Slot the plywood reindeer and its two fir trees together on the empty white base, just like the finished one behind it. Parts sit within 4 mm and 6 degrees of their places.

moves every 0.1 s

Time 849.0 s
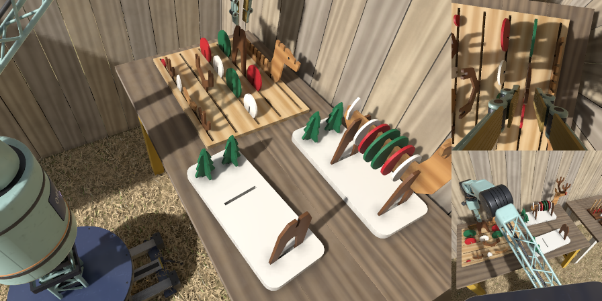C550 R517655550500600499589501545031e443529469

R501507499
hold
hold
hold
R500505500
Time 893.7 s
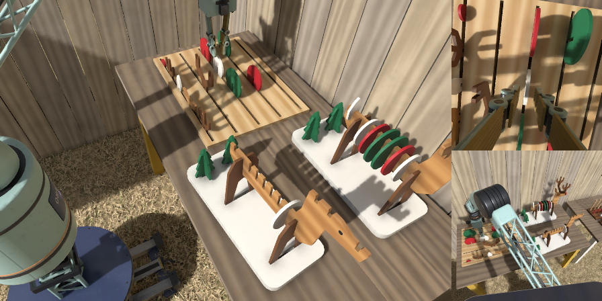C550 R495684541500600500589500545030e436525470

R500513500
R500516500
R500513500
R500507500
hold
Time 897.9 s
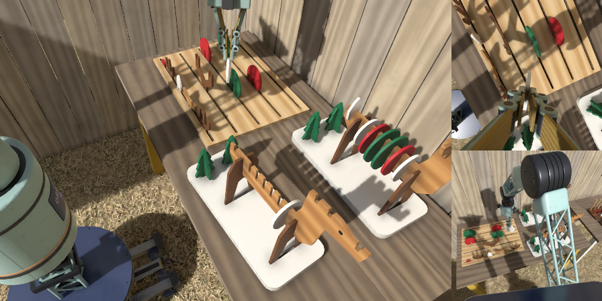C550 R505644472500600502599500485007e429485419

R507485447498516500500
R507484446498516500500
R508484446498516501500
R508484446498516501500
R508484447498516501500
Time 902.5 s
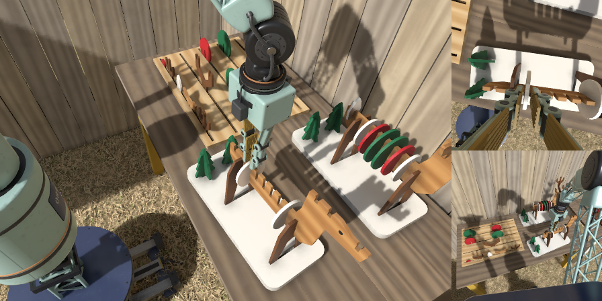C550 R519657378500600501555501417016e442483373

hold
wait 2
R500493500
R500485500
R500476502
R501473506
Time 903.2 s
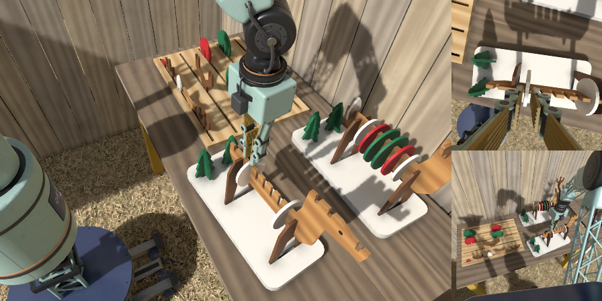C550 R519651378501600501555500417016e438481372

R501473515500498500500
R502477525500496500500
R504484537500492501500
R506492546500488501500
R506501553500485500500
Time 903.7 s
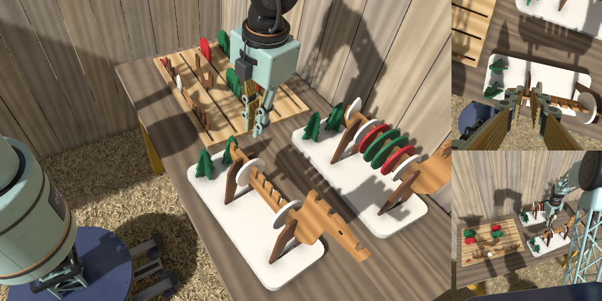C550 R520641390500600500562500421016e433478380

R505505555500484500503
R505508556501483500500
R506511556502483500505
R505512555502482500500
R506513555502481500504
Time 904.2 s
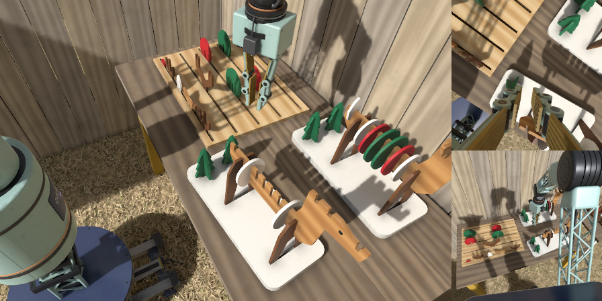C550 R523645422500600499584500446021e438483395

R506512555502481499500
R506512555502481499503
R505512556502481500500
R506513556501481500500
R506513555502481499500
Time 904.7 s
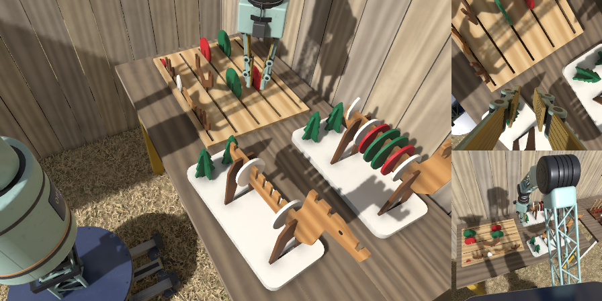C550 R526651451499600499598500478028e444492412

R506512556502481499500
R506512555502481499500
R506513555502481499500
R506513555502482499500
R506513555502482499500
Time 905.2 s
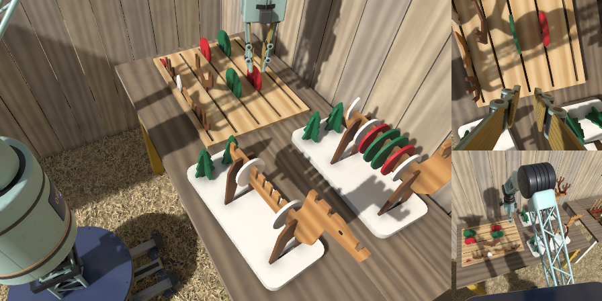C550 R528657480500600499599500512028e448503429

R505514555502483499500
R506514554502484499500
R506518554502485499500
R506522552502487499500
R505526545502490499500
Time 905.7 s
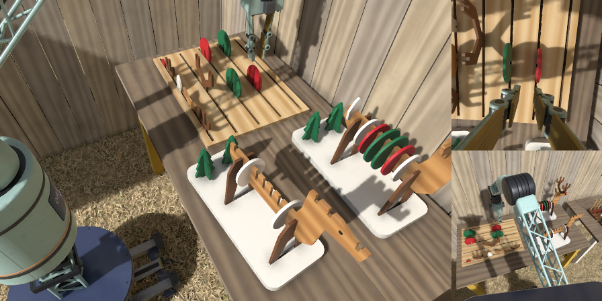C550 R530665508500600499592501540028e452518447

R504529538502494499500
R503530525
R502528515
R502521506502500499500
R501514502
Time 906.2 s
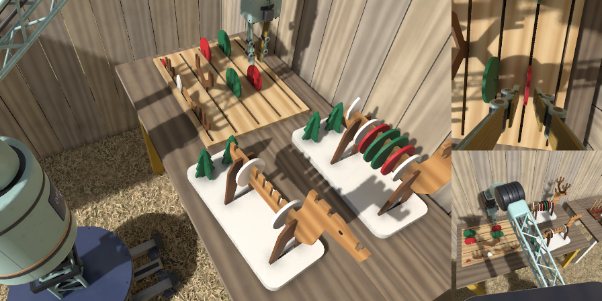C550 R531678520500600499589501545028e456531457

hold
R500502499
hold
hold
R500504500
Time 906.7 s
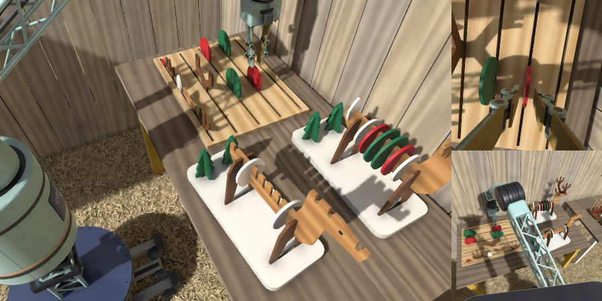C550 R532681520501600500589499545028e456531456

R500508500
R500513500
R500514500
R500512500
R500509500
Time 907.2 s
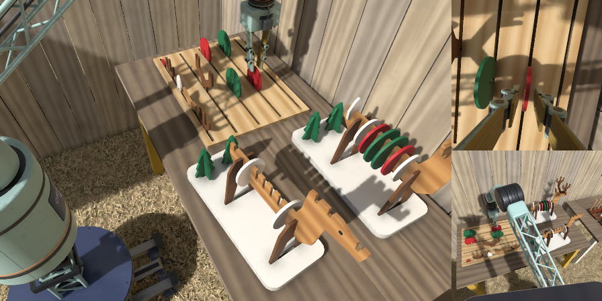C550 R532687520500600500589500545028e458534458

R500505500
hold
R500500500
R500499500500500500472
hold
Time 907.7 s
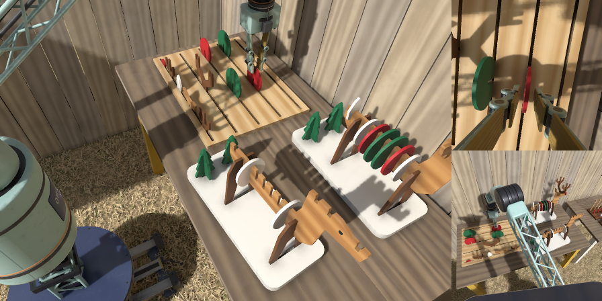C550 R532688520500600500589499545028e458535458

hold
hold
hold
hold
hold
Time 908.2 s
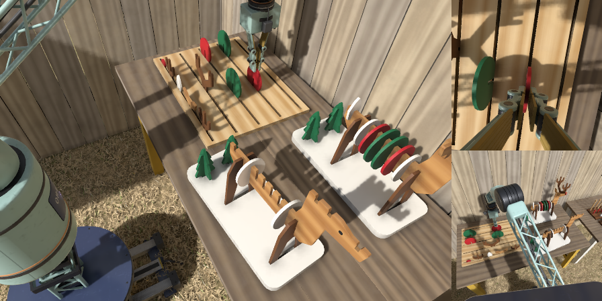C550 R532688520500600500589500545007e458535458

R500495500
R500490500
R500485500
R500485500
R500487500
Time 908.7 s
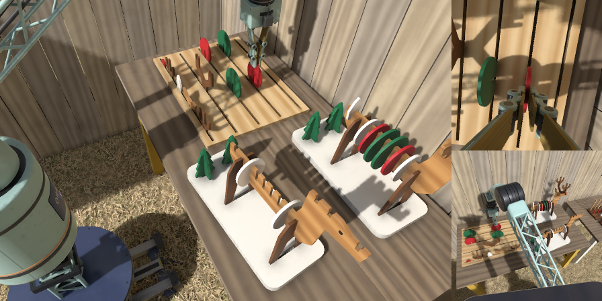C550 R532682520501600500589499545007e457532457

R500491500
R500496500
hold
hold
R500492500
R500484498
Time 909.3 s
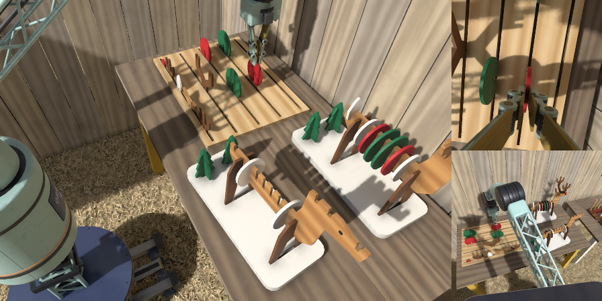C550 R532680520500600500589499545007e456530456

R500474493
R500470486500501500500
R500466474500504501500
R500467464500507501500
R501471456499509501500
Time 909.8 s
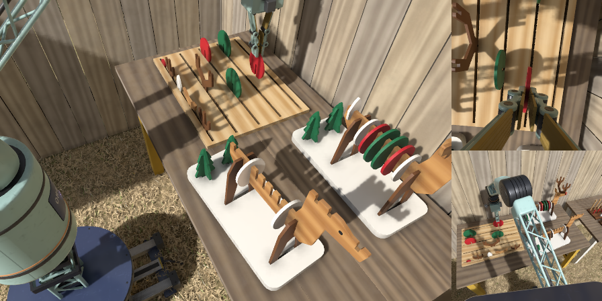C550 R532664510501600501592498540007e452518447

R501474452499511501500
R501479449499512501500
R500482448499513501500
R500484447498514501500
R500485446498514501500
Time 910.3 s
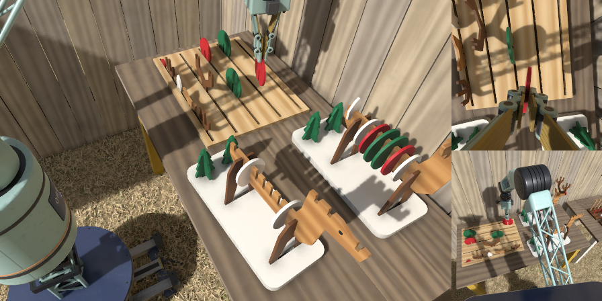C550 R532654487501600502598498521007e448503429

R501486446498514501500
R501486446498515501500
R501486446498515501500
R501486446499515501500
R501486446499516501500
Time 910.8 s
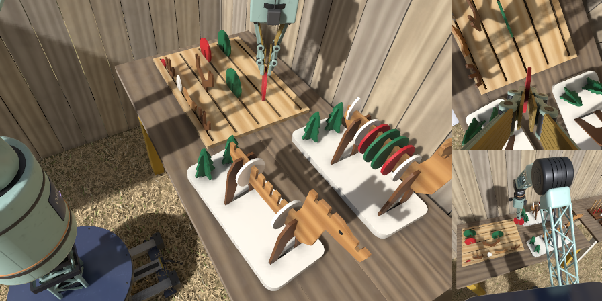C550 R533646456501600502600499492007e445493412

R501485446498516501500
R501486446498516501500
R501486446498516501500
R501486445499515501500
R501485446499515501500
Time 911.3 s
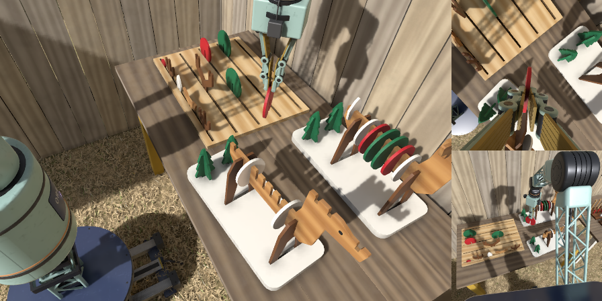C550 R534638427501600502593500464007e441486396

R500486446498515501500
R501486447498515501500
R501486447498515500500
R501486446498515500500
R500486446499515501500
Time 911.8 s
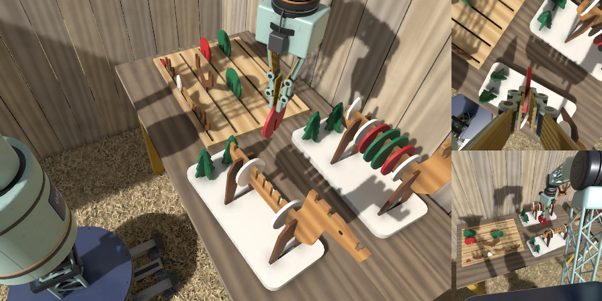C550 R534631399501600502580500440007e437481382

R501486446499514501500
R502487446498514501500
R501487446498513500500
R501491446498512500500
R501495447498511500500
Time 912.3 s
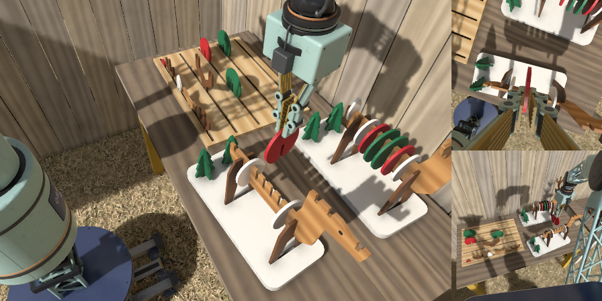C550 R535624374500600502564501423007e434478368

R501503453498509500500
R500509461498506500500
R501517473
R501521484
R501519493
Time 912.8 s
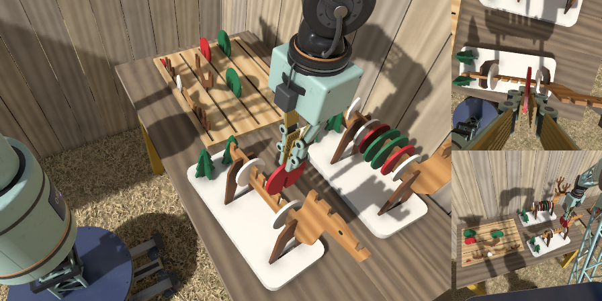C550 R535628353500600501555501416007e437480360

R500513498499500500500
R500506500
hold
hold
hold
hold
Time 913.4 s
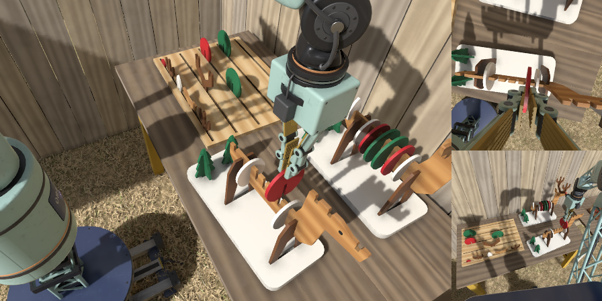C550 R535633352500600500555500416007e438481360

R500503500
R500507500
R500511500
R500513500
R501517500
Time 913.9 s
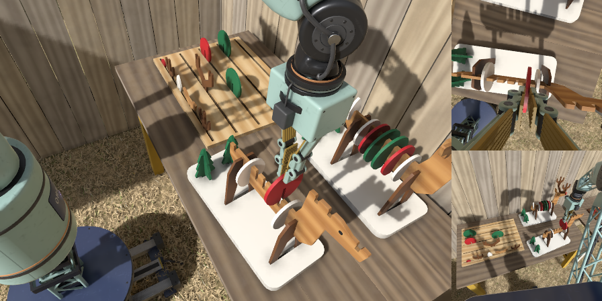C550 R535638352500600500555500416007e441483360

R500520500
R500522500
R500522500
R500521500
R500521500
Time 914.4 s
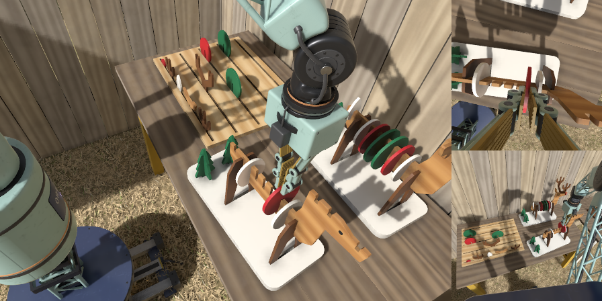C550 R535649352500600500555501416007e446487359

R500520500
R500519500
R499514500
R500509500
R500504500
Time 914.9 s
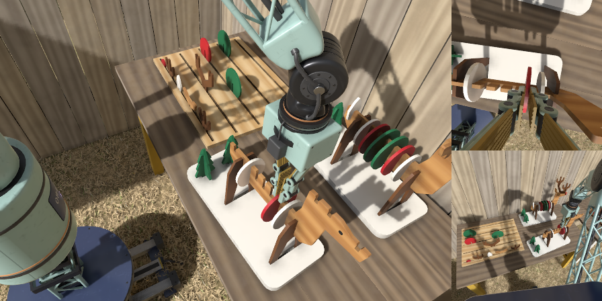C550 R535657352500600500555500416007e451490359

hold
hold
R500501500500500500510
R500501500500500500508
hold
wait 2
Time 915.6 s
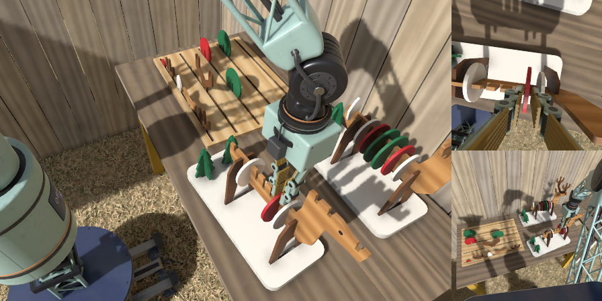C550 R535657352500600500555500416017e451490359

hold
hold
hold
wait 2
R500496500
R500491500
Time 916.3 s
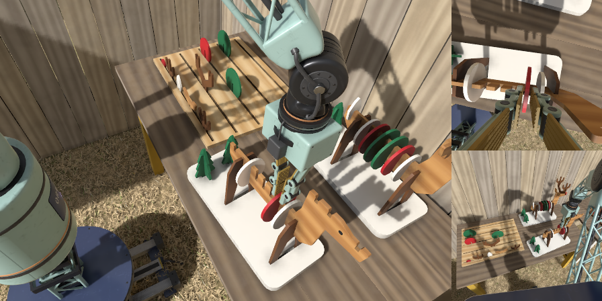C550 R535657352500600500555500416015e451490359

R500487500
R500484501
R500479502
R499473506
R496472514500499500500
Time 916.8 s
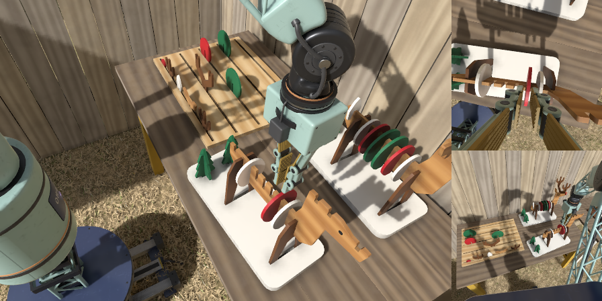C550 R535645354501600500555500416015e445486360

R493475525500497500500
R491481537500495501500
R489489546500493501500
R488496552500491501500
R487500554501491500500
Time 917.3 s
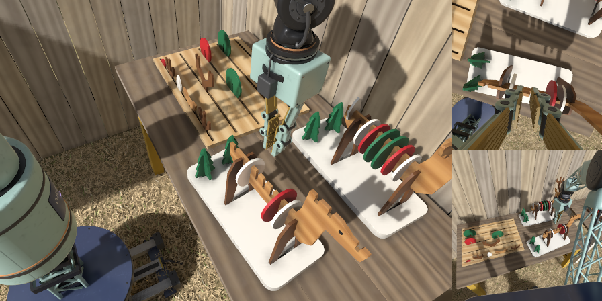C550 R530638373501600499563499422015e437480370

R488505554501490500500
R487507553501490501500
R487507554501490501500
R487508554502490501503
R487508554502489501500
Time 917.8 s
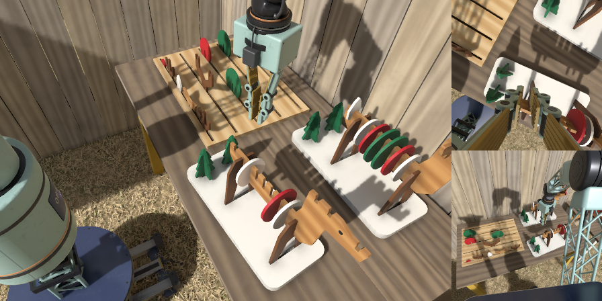C550 R522642404500600499577499436018e435480385

R488509553502489501504
R487508554502489500500
R487508553502488500503
R487508554502488500500
R488509554502488501500
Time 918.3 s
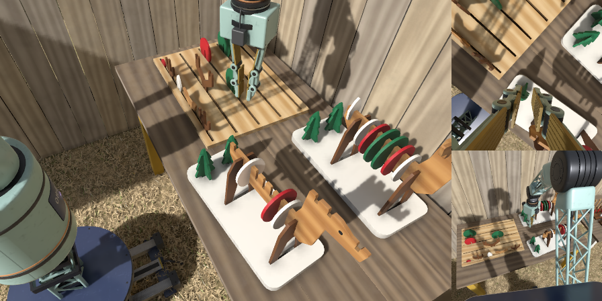C550 R515646432501600498589499454022e433481399

R488508554502488501500
R487508554502488500504
R487509553502488500500
R487509554502488500500
R488508554502489501500
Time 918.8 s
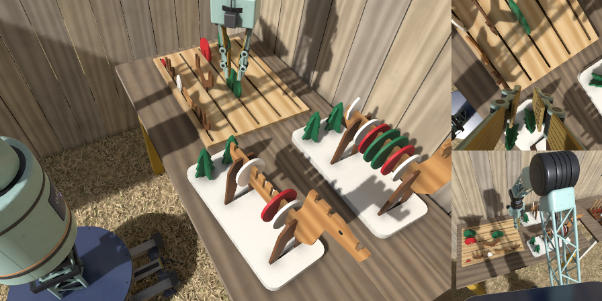C550 R508650460501600499597499475026e432485415

R487508554502488501504
R488509554502488500500
R488508554502488500500
R488508554502488500500
R488509554502488500500
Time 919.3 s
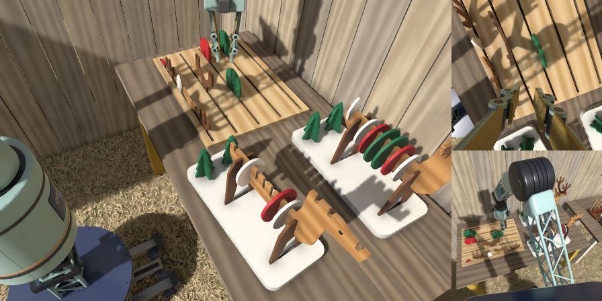C550 R501654489500600499600500496030e431492431

R487509554502489500500
R487508554502489500500
R488508554502489500500
R488508554501489500500
R488509553501489500500
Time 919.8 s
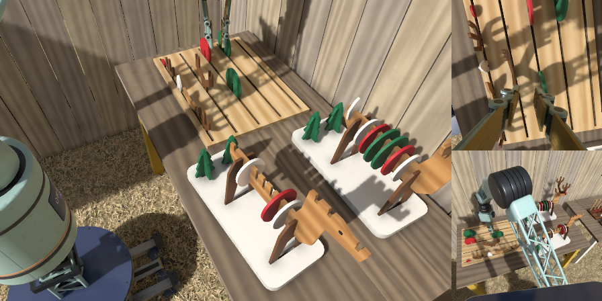C550 R493658517500600498599500516030e429500448

R487509554502489500500
R488509553502489500500
R488508554502490500500
R488510554502491500500
R487511554502491500500
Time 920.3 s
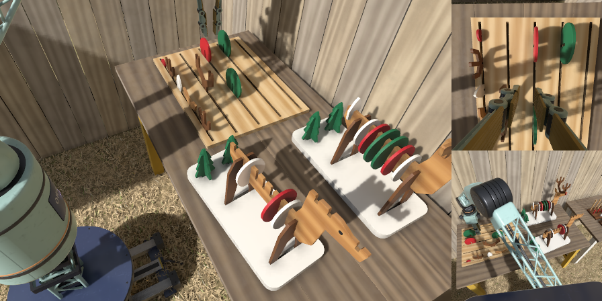C550 R486662545500600498594501534030e427513465

R488514552502491500500
R489518550502492500500
R490523544502494500500
R492526538502496499500
R495528526
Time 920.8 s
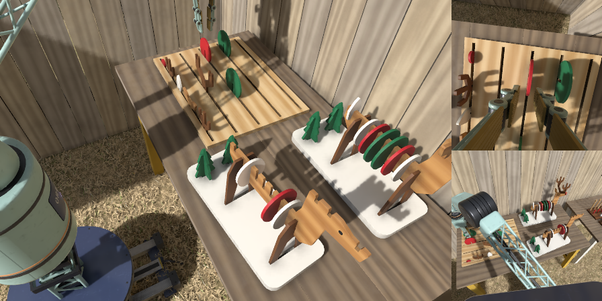C550 R480673568500600498589501545030e425529482

R498526515
R500521506
R500513502
R500507500502500500500
hold
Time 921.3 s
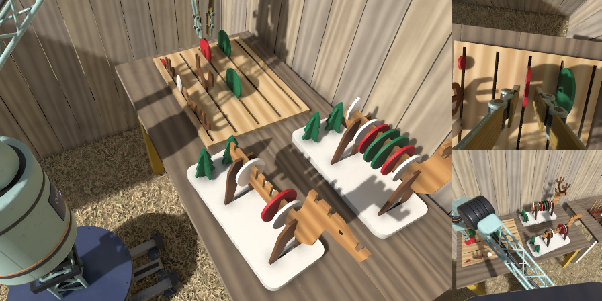C550 R480681571500600499589500545030e426535486

hold
hold
R500504500
R500508500
R500513500
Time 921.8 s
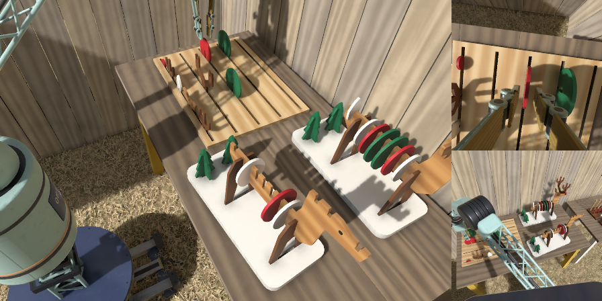C550 R480683571500600500589500545030e426535486

R500515500
R500512500
R500508500
hold
R500502500
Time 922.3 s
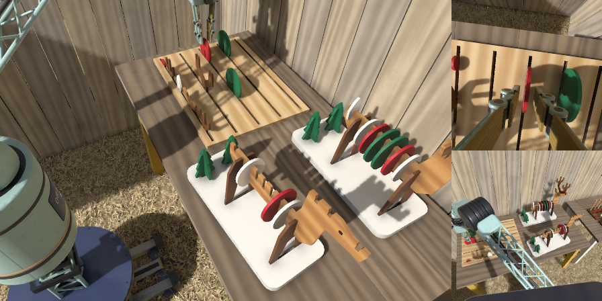C550 R480688571500600500589500545030e427538487

hold
R500500500500500500470
hold
hold
hold
hold
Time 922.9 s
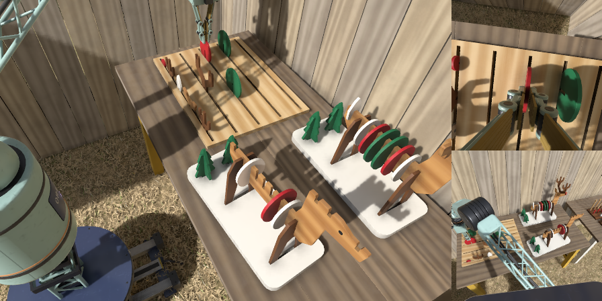C550 R480688571500600500589500545007e427538487

hold
R500498500
R500493500
R500487500
R500484500
